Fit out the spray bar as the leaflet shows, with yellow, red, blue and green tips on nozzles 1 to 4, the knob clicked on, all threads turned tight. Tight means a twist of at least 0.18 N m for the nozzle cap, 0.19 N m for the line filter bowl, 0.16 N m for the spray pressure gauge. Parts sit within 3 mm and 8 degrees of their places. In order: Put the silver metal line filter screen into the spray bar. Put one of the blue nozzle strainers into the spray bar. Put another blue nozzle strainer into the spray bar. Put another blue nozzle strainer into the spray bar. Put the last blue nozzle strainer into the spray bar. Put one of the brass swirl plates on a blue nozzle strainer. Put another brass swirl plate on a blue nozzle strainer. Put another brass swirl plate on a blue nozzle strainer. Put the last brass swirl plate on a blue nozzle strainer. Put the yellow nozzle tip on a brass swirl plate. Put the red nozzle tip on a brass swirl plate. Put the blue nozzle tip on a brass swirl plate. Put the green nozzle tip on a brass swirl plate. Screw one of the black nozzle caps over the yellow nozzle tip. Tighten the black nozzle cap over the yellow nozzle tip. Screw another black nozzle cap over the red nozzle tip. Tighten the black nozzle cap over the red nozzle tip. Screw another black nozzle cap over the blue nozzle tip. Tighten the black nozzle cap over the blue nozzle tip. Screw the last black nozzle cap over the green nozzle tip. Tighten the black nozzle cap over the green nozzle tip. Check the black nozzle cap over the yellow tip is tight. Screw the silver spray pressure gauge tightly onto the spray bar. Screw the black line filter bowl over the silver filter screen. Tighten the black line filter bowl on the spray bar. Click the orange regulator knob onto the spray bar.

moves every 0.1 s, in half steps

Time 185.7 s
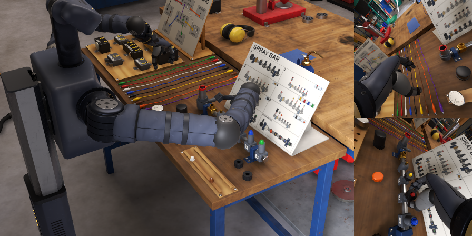C533 R545754630500600499503501600027t514525625i524567626m506567626r490540565l479539558e520694533 L473727708500600500420500440060t515491624i524416625m506415626r490460566l479461560e375681719

R500500500501570498500t503520494r500500497e500486481
R500500500500572500500r500500497l501501498
R499500502500572500500i498489497l501501498
R499500502500576500500r500500497l501501498
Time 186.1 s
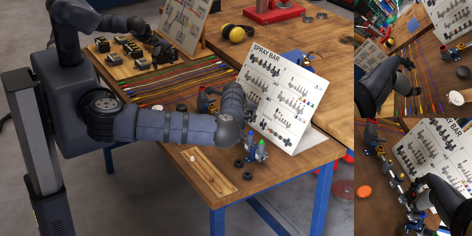C533 R545754630500600500558501582026t514526625i525567625m507567625r490540561l479540555e521692531 L473727708500600500420500440060t515491624i524416625m506415626r490460566l479461560e375681719

R499500502500588500500m499492497l500500498
R499500502500598500500r500501497l500500498
R499500502501606498500e497510575
R501500503498612499500t504520495r500501498l500501498
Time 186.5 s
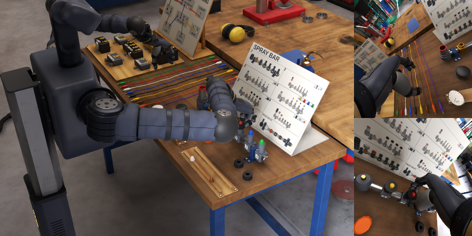C533 R545754630500600501598500521026t514526625i524567625m506566625r490541558l479541553e520695541 L472727708500600500420500440060t515491624i524416625m506415626r490460566l479461560e375681719

R501498503498614499500
R501498503498612499500e477514604
R502500501498612499500t505520494r499501499
R500500500497606501500t504516496i499493498m500494498e466506600
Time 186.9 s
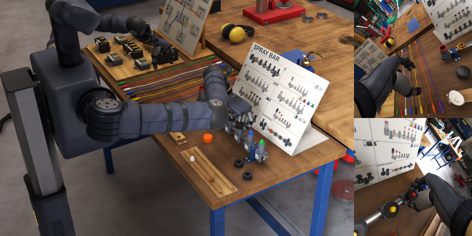C533 R545754630501600501582500443026t513525625i524566625m506566625r490542556l478541551e516698562 L472727708500600500420500440060t515491624i524416625m506415626r490460566l479461560e375681719

R500498500499564502500t502506499i500498499m500498499r500501500
R501498503500510500500t500499500i500501500m500501500r501499501
R502498501500454500500t501498500i500502500m500502500
R501500498499410502500t501497500i500503500m500503500
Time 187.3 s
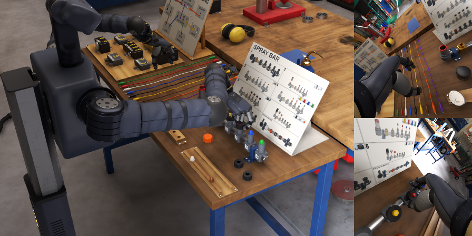C533 R545754631501600500585500448031t514523625i524568625m506569626r491541557l478541551e514698566 L472727708500600500420500440060t515491624i524416625m506415626r490460566l479461560e375681719

R499500497499392502500t501496500i500504500m500503500e532478407
R499502497499388502500t500497500m500502500
R499500497500388500500i500501500l500500501e519480403
R499502497500388500500t501501500r499500503l501498503
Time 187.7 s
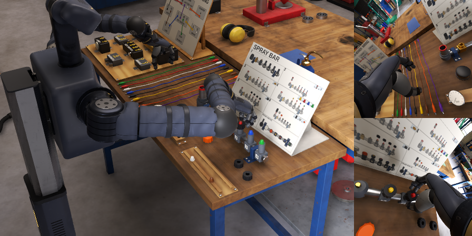C533 R545754631501600500596499528037t514520625i524571625m506571626r491541557l478541552e520694546 L472727708500600500420500440060t515491624i524416625m506415626r490460566l479461560e375681719

R498500499501390503500r499499504l500498505
R498500499501392503500t501502500i499500500r499501505l500499504e502476437
R501500498502406501500r500500505
R503498499502422501500r500500504l500500502
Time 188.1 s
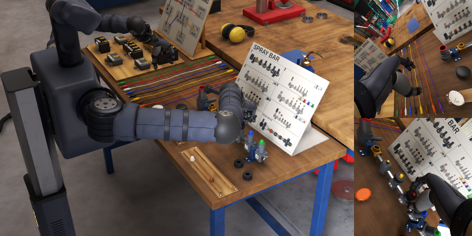C533 R545754630500600499558500581035t515521625i524571625m506571625r490541563l478540556e521689532 L473727708500600500420500440060t515491624i524416625m506415626r490460566l479461560e375681719

R502500501501432503500r500500502
R504498501502434501500r500500502l500500502
R502500501502432501500
R502500501500432500500l501500501
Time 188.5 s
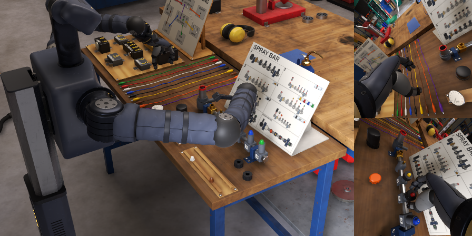C533 R545754630500600500505500600035t515522625i523571625m506571625r490540566l478540559e521692532 L472727708500600500420500440060t515491624i524416625m506415626r490460566l479461560e375681719

R500500500500428500500e494550536
R499500502500416500500e488560559
R498502499502414501500t500506500i500496500m501495500
R498500499502446501500i500495500
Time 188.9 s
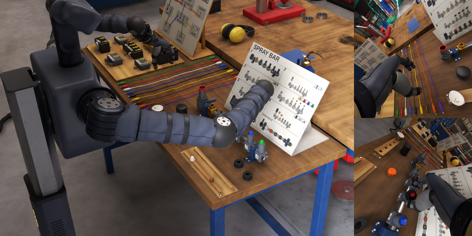C533 R545754630499600501450499587030t515524625i523569625m506569626r490540566l479540559e519702543 L473727708500600500420500440060t515491624i524416625m506415626r490460566l479461560e375680719

R500498500500484500500t500506500i500495500m500495500
Rt500503499i501500500m500499499
Rt500509497i500497499m500496498r500500499
Rt501516496i499494498m500493497r500500497l500500498
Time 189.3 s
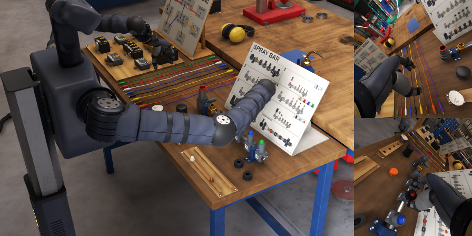C533 R545754630499600500448499586028t515525624i524568625m507568625r490540566l479540559e518702545 L473727708500600500420500440060t515491624i524416625m506415626r490460566l479461560e375680719

Rt501519495i498491498m499490497
Rr500500497l501500497
Ri499492498r500500497
R500500500500522500500t502523493i499490497m500490496r500500497l501501498
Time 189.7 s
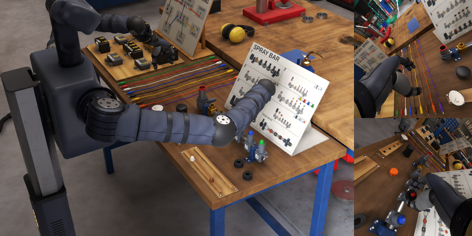C533 R545754630500600500450500587026t515526625i524567625m506566625r490540562l479540556e518702545 L472727708500600500420500440060t515491624i524416625m506415626r490460566l479461560e375680719

R502500501498558499500t502524493m500489496r500500497l500500498
R501500498498582499500t502524492m500490496r500500497l500500498
R501500498501584498500l500500498
R500500500502580501500i498490497r500501497l500501498
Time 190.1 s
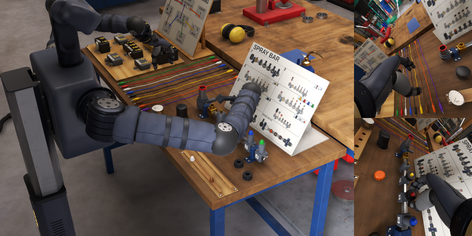C533 R545754630500600500504500600025t515527624i524567625m506567625r490540559l479540553e519700533 L472727708500600500420500440060t515491624i524416625m506415626r490460566l479461560e375680719

R499500502502576501500
R499500502500574500500
R499500502500574500500r500501499l500501499
R501500503500578500500
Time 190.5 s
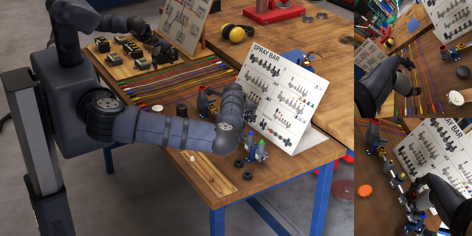C533 R545755630500600500556500583025t514526624i524567625m506566625r490542557l478541551e519698530 L472727708500600500420500440060t515491624i524416625m506415626r490460566l479461560e375680719

R501500503500588500500
R502500501500596500500r499501499
R502500501500588500500
R502498501498572499500e498506556
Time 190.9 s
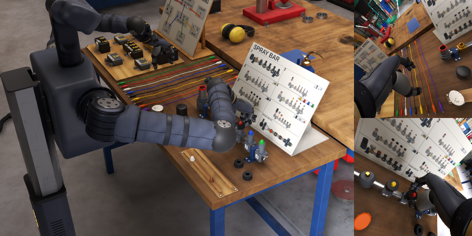C533 R544755631500600501594499534025t509527624i524566625m506567625r490542556l478542551e519702539 L472727708500600500420500440060t515491624i524416625m506415626r490460566l479461560e375680719

R503498499497550501500t509524493m500488495
R503498497497532501500
R500500500500494500500t513524493r500501500
hold
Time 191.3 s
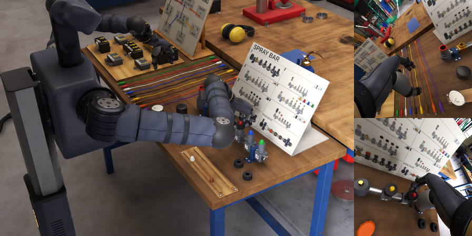C533 R545755631500600501598500521025t509526624i524565625m507567625r490543556l478542551e519702543 L472727708500600500420500440060t515491624i524416625m506415626r490460566l479461560e375681719

hold
R500500500500500500500
Rt512524493
R500500500500506500500
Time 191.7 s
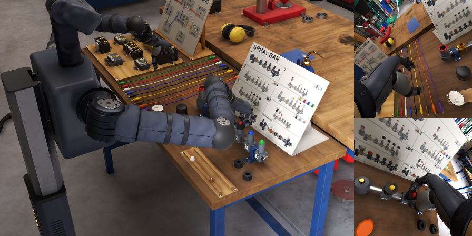C533 R545755631501600501597499524025t511526624i524566625m507567625r490543556l478542551e519702542 L472727708500600500420500440060t515491624i524416625m506415626r490460566l479461560e375681719

R500500500500524500500
R500500500500542500500t513525492
R500500500500552500500e494504549
R500500500500554500500
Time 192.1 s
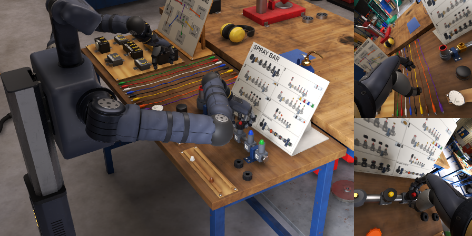C533 R545755631501600501600499495026t510526624i524566625m507568625r490543556l478542551e518703549 L472727708500600500420500440060t515491624i524416625m506415626r490460566l479461560e375681719

R498500499498554499500t515525492i497491497m498487495
R498500499498548499500
R499500504500530500500
Rt516524492i498488497m500490496
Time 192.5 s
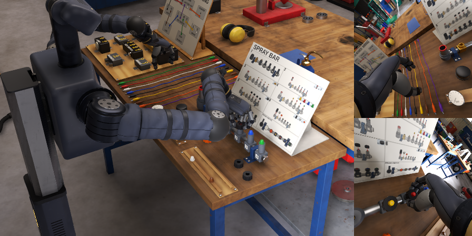C533 R545755630501600501595499469025t516527624i524567625m505566625r490543556l478542551e516705557 L473727708500600500420500440060t515491624i524416625m506415626r490460566l479461560e375681719

R499500502
Rt509524492m500489496
Rt506517496i498492498m500492498
R499500502500494500500t501505499i499498499m500498499
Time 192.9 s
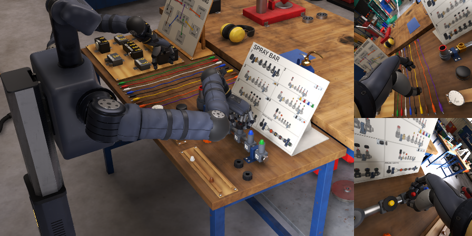C533 R544755630501600501595499469026t517526625i524567625m505567625r490543556l478542551e515705557 L472727708500600500420500440060t515491624i524416625m506415626r490460566l479461560e375681719

R499500502500488500500t500499500i500501500m500501500
R499500502500488500500t500498500i500502500m500502500
R500500500500488500500t500497500i500503500m500503500
Rt500495500i500504500m500504500
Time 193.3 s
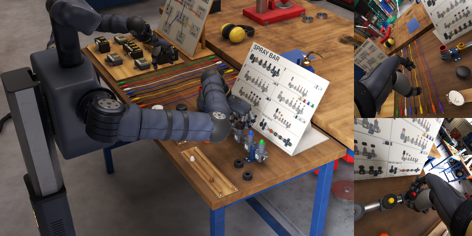C533 R545755631501600501597499477032t516524625i524570625m505570625r490543556l478542551e516705555 L472727708500600500420500440060t515491624i524416625m506415626r490460566l479461560e375681719

Rt500493500i500506500m501507500r500500503l500500503
Rt499495500i500504500m501504500r500498506l500499504
R500500500t499498500r500496505
R500498500t499499500i500501500m500501500r500498505l501498505
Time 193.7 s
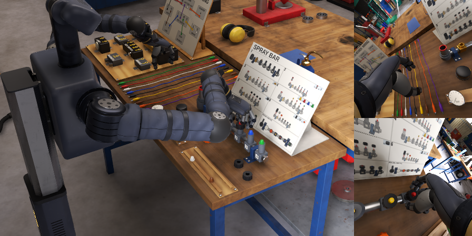C533 R544755631501600501597499477042t516518625i524575625m506575625r490540562l478541555e516705555 L472727708500600500420500440060t515491624i524416625m506415626r490460566l479461560e375681719

R500492500m500501500r500500504l501498503
R500484500500496500500l501499503
R500478500500482500500i500501500r500500502e508480482
R501476498500468500500l500500501
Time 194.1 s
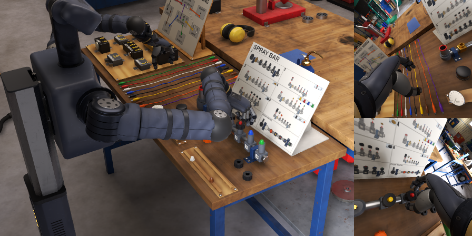C533 R544751631501600501599499486044t515518625i524576625m506576625r490540566l479539559e517703554 L472727708500600500420500440060t515491624i524416625m506415626r490460566l479461560e375681719

R501478496500464500500l500500501
R499482496500462500500
R498484493500462500500
R498484487501462503500
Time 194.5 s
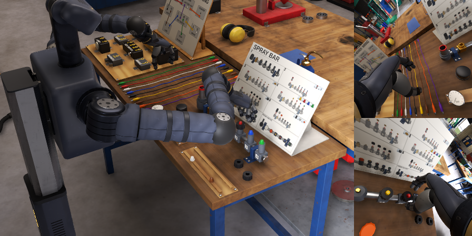C533 R544747630501600501599499515044t515518625i524576625m506576625r490540566l479539560e519700545 L472727708500600500420500440060t515491624i524416625m506415626r490460566l479461560e375681719

R497484478501462503500
R495484471500462500500e504484438
R495486465500462500500
R495488460500462500500
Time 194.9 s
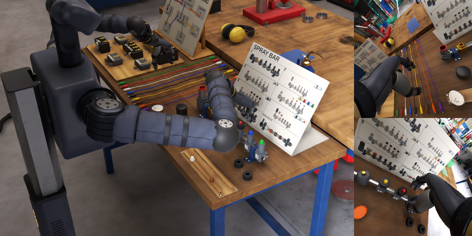C533 R543744623501600501591499542044t515518625i524576625m506576625r490540566l479539560e520697533 L472727708500600500420500440060t515491624i524416625m506415626r490460566l479461560e375681719

R493492458502462501500
R492496455502462501500
R493500453500464500500
R492504455499464502500
